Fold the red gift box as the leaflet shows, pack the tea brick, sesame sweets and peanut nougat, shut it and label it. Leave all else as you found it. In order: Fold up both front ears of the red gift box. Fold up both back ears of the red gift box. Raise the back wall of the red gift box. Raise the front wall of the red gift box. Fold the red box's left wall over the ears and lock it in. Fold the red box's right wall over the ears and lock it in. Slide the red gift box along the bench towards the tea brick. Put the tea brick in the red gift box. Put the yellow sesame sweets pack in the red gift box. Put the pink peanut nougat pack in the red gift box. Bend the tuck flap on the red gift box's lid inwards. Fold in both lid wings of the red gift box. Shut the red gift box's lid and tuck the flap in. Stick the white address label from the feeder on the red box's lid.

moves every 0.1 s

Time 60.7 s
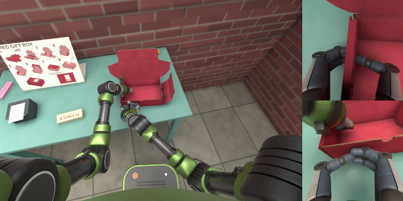C559 R468690356499556583600500501000t500496629i512505629m488505631e549654252 L451699388486584552599511507002t500512623i512492632m488493631e442651271

hold
hold
R508498494500499500500t500495503i500503503m500503502 L501501499
R518497485500498500500t500481509i500518509m500518508 L501503498
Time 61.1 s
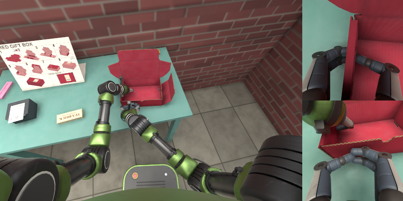C559 R468690355498556583600500502000t500496629i512505630m488505631e550654251 L451699388486584552599512508002t500512623i512492632m488493631e442651271

R531496479499496500500t500471511i500524509m500527509 L502504497499501499500
R540494479499495500500t500467509i500531509m500532509
R550492486499494499500i500523505
R559490495499494499500 L501504498500501500500
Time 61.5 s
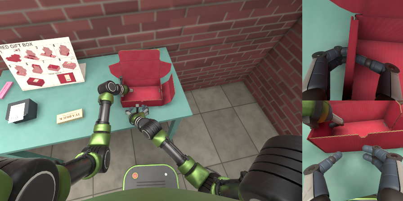C559 R481689349494557582600500507055t500463640i512534641m488535642e560654241 L451699388487584552599511507002t500512623i512492632m488493631e442651271

R564488502499493499500
R566487504499493500500
R566486505499493500500
R566486505499493500500
